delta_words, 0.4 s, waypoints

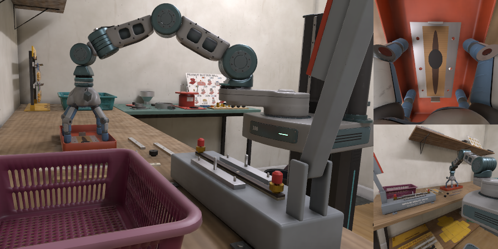R -336 201 1024, 0 100 0, -93 0 36, 141, tips 0 -80 158, 80 0 158, 0 80 158, -80 0 157. Camera 230, 1 15 99, 100 -3 0

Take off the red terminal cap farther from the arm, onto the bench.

R up 25 tipaway 0 open 1t500500500i500500500m500500499r500500500
